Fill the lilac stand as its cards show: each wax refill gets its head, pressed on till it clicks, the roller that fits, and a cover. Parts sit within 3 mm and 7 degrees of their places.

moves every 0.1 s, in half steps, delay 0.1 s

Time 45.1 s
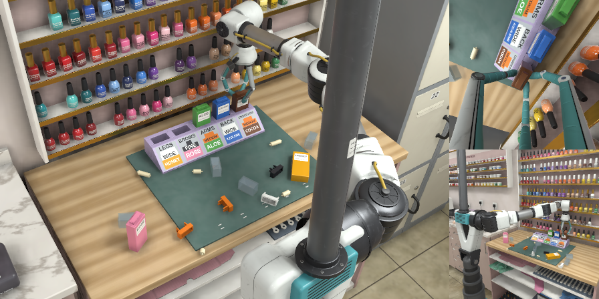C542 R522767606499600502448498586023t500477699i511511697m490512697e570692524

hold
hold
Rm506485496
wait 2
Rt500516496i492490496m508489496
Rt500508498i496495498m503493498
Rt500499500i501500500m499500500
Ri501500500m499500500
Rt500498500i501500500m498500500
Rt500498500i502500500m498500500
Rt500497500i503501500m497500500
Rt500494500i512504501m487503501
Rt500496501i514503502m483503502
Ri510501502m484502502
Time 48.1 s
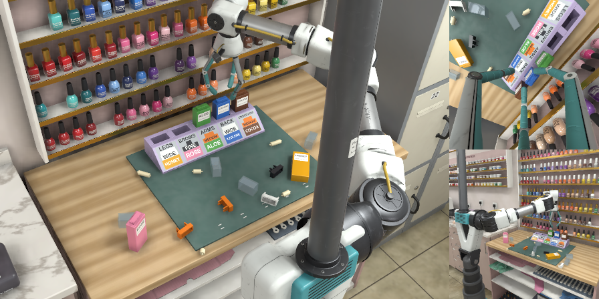C542 R507745576500600502437498578050t500469700i527516700m472516699e584677522

R423498355498482500500e490484495
R423500355498482500500e476488497
R423504355498480500500e468490497
R423506355498480500500e460490496
R423508357498480500500e452492495
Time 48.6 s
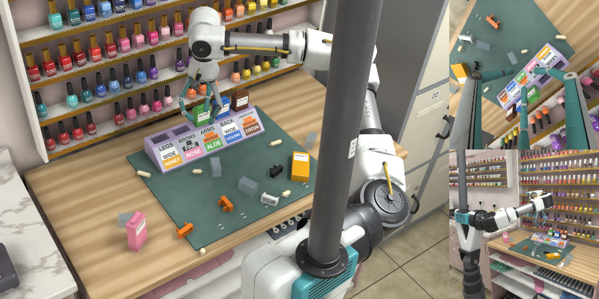C542 R490745546500600502427498568050t500469700i527516700m472516699e579673521

R423506357498480500500e442494494
R423510357498482502500e437492491
R423512357498482500500
R425516357498482500500
R423516357498480500500
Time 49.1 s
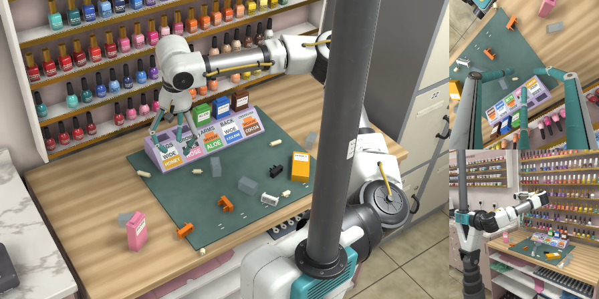C542 R474748516500600501418499557050t500469700i527516700m472516699e564671518

R423522357498480502500e410500476
R425526359498480502500
R430530368498482502500
R436534381498484500500
R451534408500488500500
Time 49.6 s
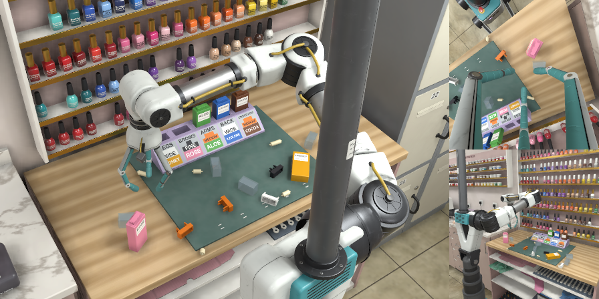C542 R458753486500600500411500545050t500469700i527516700m472516699e544672512

R468532438
R485524468
R494512485498498502500
hold
hold
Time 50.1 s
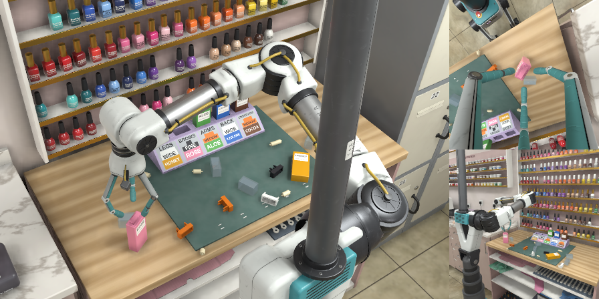C542 R453759476500600500409500541050t500469700i527516700m472516699e538674510

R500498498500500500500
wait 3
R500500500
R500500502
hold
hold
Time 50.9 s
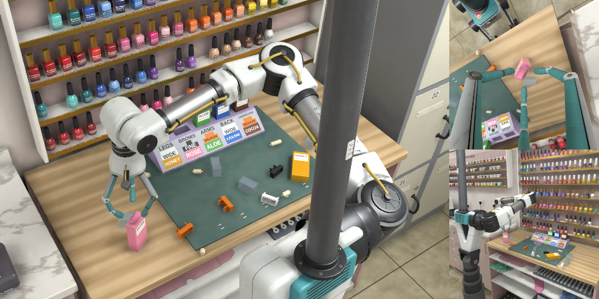C542 R453759477499600500409500541050t500469700i527516700m472516699e538675510

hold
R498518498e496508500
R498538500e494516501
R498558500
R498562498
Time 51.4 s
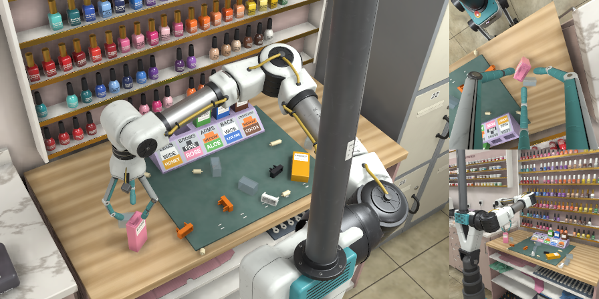C542 R452764477500600500409500541050t500469700i527516700m472516699e537677510

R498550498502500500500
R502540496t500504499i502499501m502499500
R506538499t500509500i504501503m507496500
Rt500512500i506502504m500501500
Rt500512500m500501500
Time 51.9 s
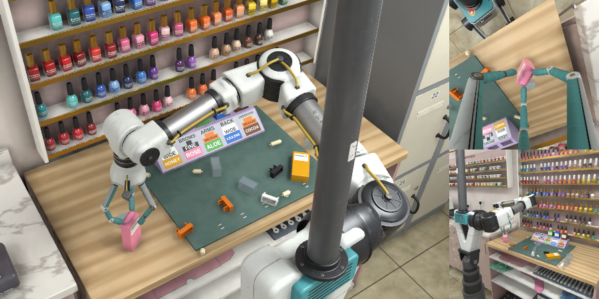C542 R451768477496600499409497541042t500478700i525515694m473515700e537679511

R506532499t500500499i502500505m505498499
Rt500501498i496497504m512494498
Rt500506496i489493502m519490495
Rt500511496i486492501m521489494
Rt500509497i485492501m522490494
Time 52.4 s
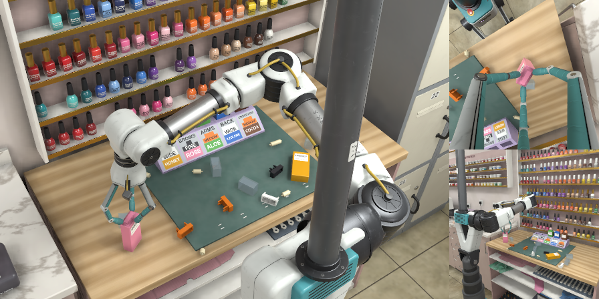C542 R451768477496600499409497541036t500485697i525513693m474512699e538680512

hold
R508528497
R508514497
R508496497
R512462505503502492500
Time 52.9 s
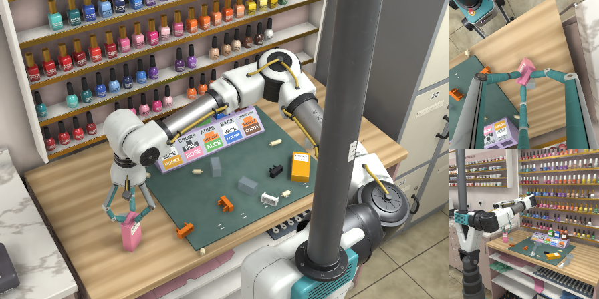C542 R452768477498600500409498541027t500486696i516511693m476511699e537679511

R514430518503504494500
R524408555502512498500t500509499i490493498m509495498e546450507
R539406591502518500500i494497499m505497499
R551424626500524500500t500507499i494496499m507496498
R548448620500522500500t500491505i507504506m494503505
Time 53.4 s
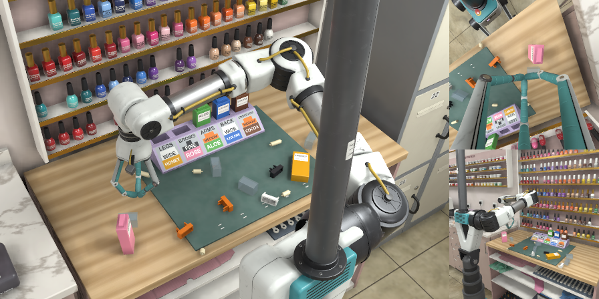C542 R458752491499600501413499549000t500496695i506504694m495504695e547671514

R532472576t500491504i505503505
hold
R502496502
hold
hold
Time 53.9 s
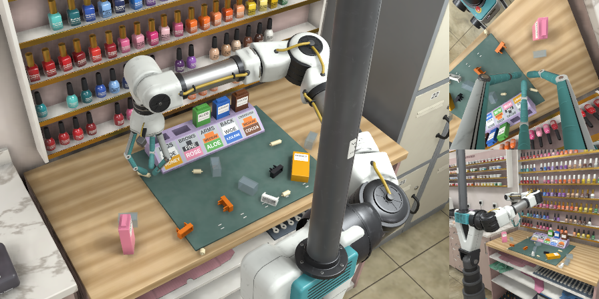C542 R462749501499600500416499554014t500487699i512507699m489507700e553671515

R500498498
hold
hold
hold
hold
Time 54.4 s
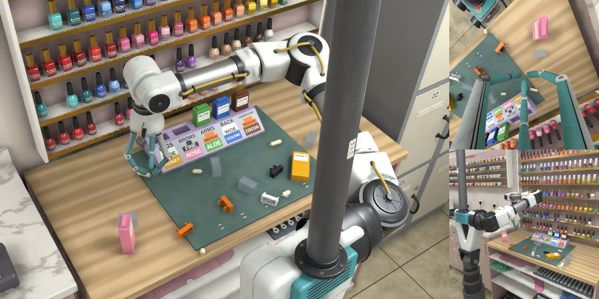C542 R462749501499600501416499554014t500487699i512507699m489507700e553671515

R498482496500496500500t500497500i502501500m497501500
R498464496500486500500t500492500i507504500m493504500
R498444496500462500500t500487500i512506500m489507500
R500434496500436500500t500484500i514508500m486508500
R500440496500416498500t500484500i515508500m485509500e500496498
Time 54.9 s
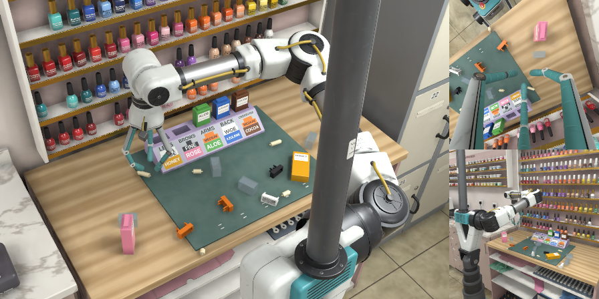C542 R461741501499600500407499538042t500472699i523513699m477514700e553669515

R500456498500412498500t500484500i515509500m485508500e498496498
R500478498500428498500t500484500i515509500m485508500e498502500
R500494498500448500500t500484500i515509500m485508500e500510504
R500502496500472500500t500484500i514508500m485509500
Rt500489500i510506500
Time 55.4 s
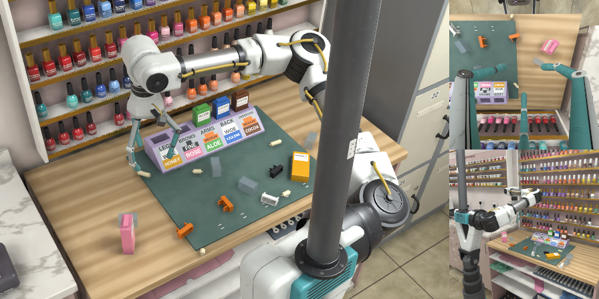C542 R462736501499600500400499490098t500445700i548528699m452527700e553669515

Rt500494500
hold
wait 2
R493494487t500506500i495497500m504498500
R487494474t500511500i490494500m509495500
R471508447500504500500t500512500i489494500m510494500
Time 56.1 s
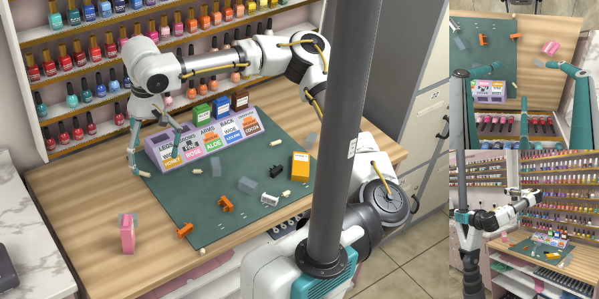C542 R461736500499600500401499489103t500443700i550529699m450529700e552669515

R458530423500506498500t500512500i489494500m510494500
R446558402500508498500t500512500i490494500m510494500
R441578393502508498500t500512500i490494500m510494500e421526471
R448590400500508500500t500511500i490494500m511494500e428532476
R457590417t500503499i496498499m504498499e442536480
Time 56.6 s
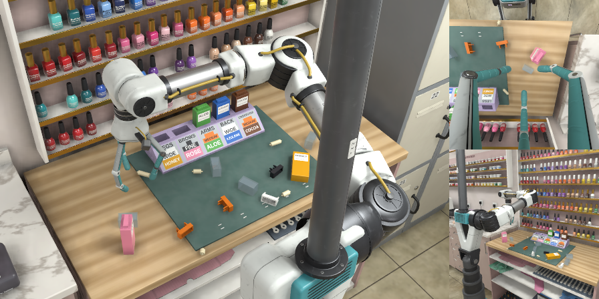C542 R452746483501600500400501494062t500464700i532519699m467519700e537673509

R472572445500504502500t500508498i490494498m511494497
R485556466t500501500i500500501m501499500
R496530485t500505499i494497499m506496499
R501514494t500498501i502501501m498501501
hold
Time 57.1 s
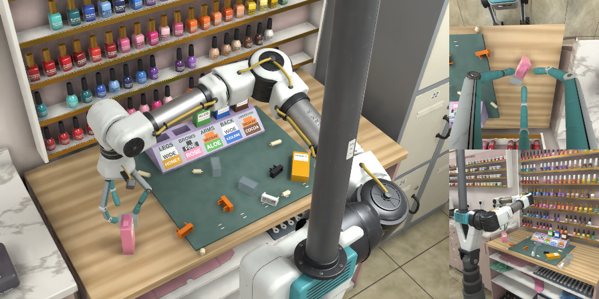C542 R447759474500600500400500496044t500471698i524514698m476514698e532678508

Rm497502501
hold
hold
R498518496
R496538496500498500500
R496556496
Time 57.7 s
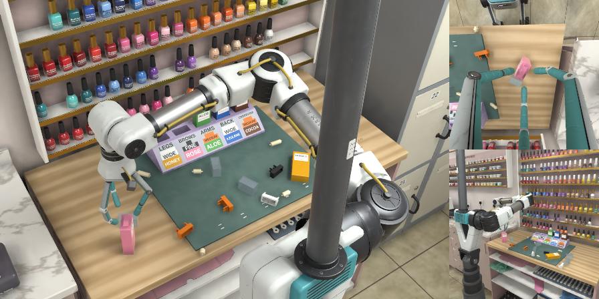C542 R447761474500600500400500496050t500469699i527516699m473516699e532679508

R498558498
R500548498
R500534498t500502500i498499500m502499500
Rt500508500i493496500m507496500
Rt500512500i490494500m510494500
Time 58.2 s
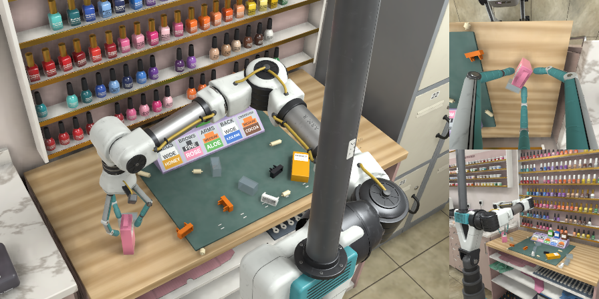C542 R447772474500600500400500495047t500470699i526515699m474515699e531685509

Rt500512500i490494500m510494500
Rt500501499i499498499m501499499
Rt500506497i493494496m506494497
Rt500512495i486489494m513490494
Rt500516495i484488494m516488494
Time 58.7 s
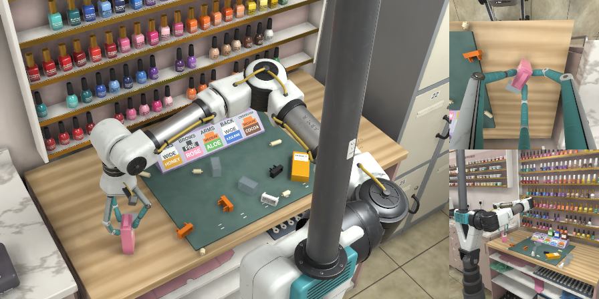C542 R447772474500600500400500495032t500476699i518512699m482512699e531685509

R500496496t500516495i487489495m513489495
R500484496i492489496m508489496
R502466500t500515496i493488496m506489497e504478498
R508436519500508500500i493487496m506488497
R519414544500516500500
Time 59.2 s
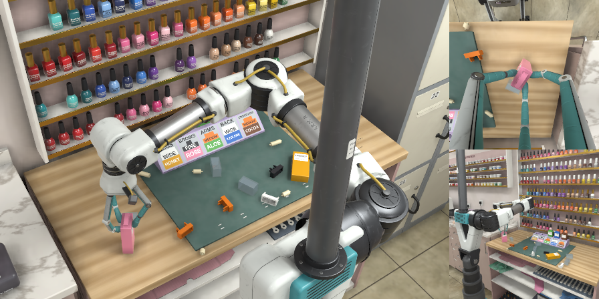C542 R447769474500600500400500495026t500476699i513511698m486511697e532682509

R536408580500528500500i494486497m506487497
R550418612500538500500e579462533
R560434635500546500500e587472533
R563448645500548500500i495487496m504488497e589482532
R562462649500550500500e582488527
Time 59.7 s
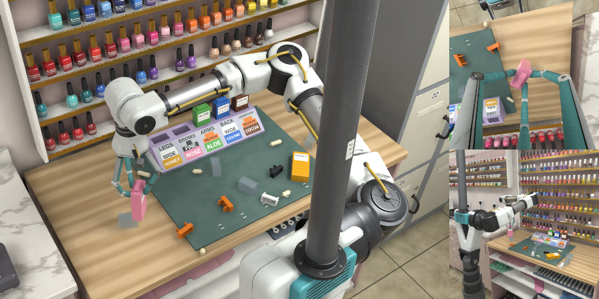C542 R456753495499600500402500520026t500475699i514509698m486509698e548674515

R562470651502550500500
R560478653502550500500t500517495i497487497m503488497
R558482655502550500500
R556488657502550500500
R551492658502550498500i497487497m502488497e523512507
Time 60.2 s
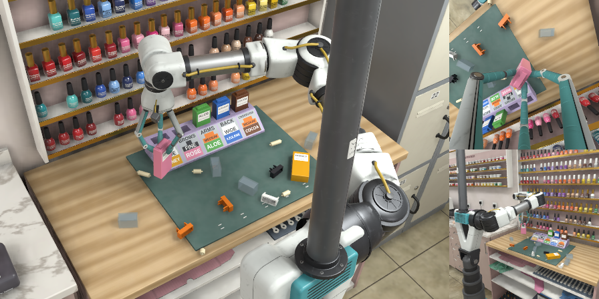C542 R468748529499600500416499554026t500474699i514509698m486509698e562675519

R548496658502548500500e507512507
R540500657502544500500e488514501
R528504648502540500500
R516508634502532500500
R501510601502522500500
